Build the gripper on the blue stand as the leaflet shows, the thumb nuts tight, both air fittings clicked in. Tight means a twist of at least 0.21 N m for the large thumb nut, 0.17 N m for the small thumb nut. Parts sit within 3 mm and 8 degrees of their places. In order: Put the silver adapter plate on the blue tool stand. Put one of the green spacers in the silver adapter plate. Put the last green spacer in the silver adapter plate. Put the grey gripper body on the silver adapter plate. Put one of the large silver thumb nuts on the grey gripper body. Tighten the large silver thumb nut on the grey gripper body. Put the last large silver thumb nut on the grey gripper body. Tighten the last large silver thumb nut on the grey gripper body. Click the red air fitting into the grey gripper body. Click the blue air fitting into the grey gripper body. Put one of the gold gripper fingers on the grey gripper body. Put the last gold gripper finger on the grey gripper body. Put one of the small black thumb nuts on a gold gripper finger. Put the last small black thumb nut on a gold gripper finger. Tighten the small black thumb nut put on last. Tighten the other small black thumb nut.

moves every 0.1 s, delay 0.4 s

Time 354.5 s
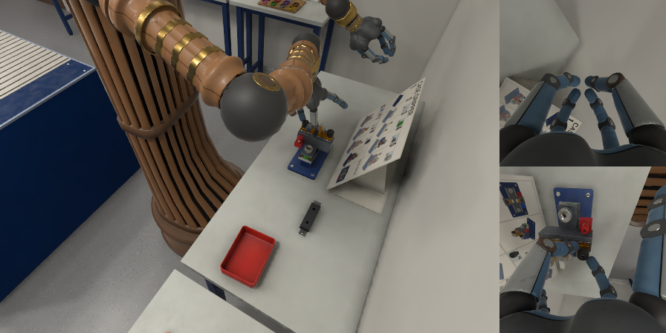C551 R546672439515599505472500596028t500476679i641500662m500524679r355500658e497576343 L631653514579561491533470590019t500519679i520500679m500481679r481500679e539588615

Rt500504497i503500498m500491495r502500502
R498500500500508500500t500507495i498500502m499486492r505500504
R499500500500526500500t500509495i493500506m499485492r508500506
R499499500500540500500i492500506r508500506e503520510
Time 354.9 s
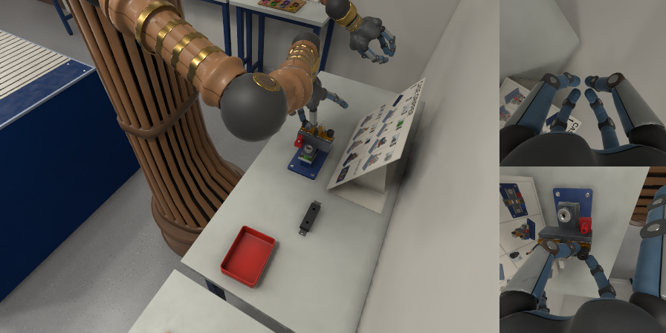C551 R546672439515599504473500596020t500481679i641500662m500521680r355500657e497576343 L631653514579561491533470590019t500519679i520500679m500481679r481500679e539588615

R498499501500546500500i492500506r508500506
R499499501499548500500i492500505r508500505
R499499501499549500500i492500505r508500505e505526518
R500499501499550500500i492500505r508500505
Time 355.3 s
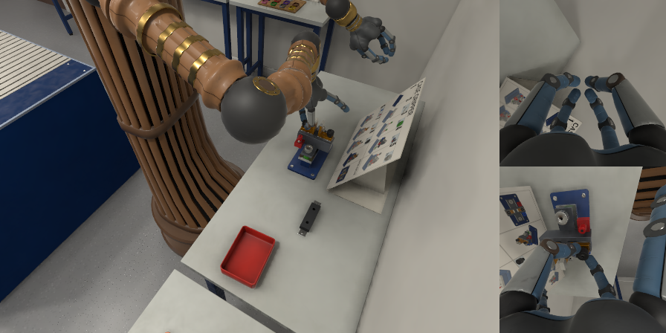C551 R546672440515599501500499600018t500481678i639500664m501519678r360500662e497582345 L631653514579561491533470590019t500519679i520500679m500481679r481500679e539588615

R500499501499551499500i492500505e503526518
R500499500500552499500i493500504r506500504
R500499500500537500500r506500503
R499499500499515500500i497500501r506500503
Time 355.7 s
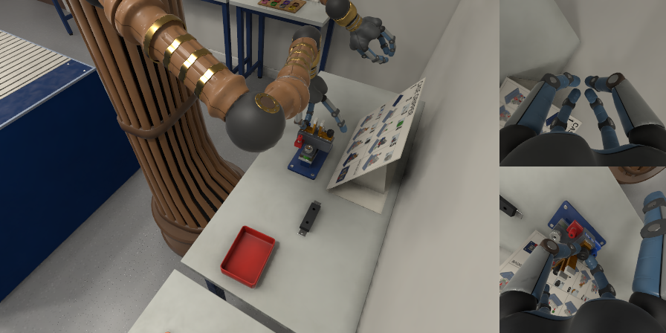C551 R546672440511599490567500575018t500481678i629500671m501519678r370500668e498594352 L631653514579561491533470590019t500519679i520500679m500481679r481500679e539587615

Ri497500501r506500503
hold
Rt500508496i497500501m498488494r503500502
Rt500504498i499500500m499495497r499500500
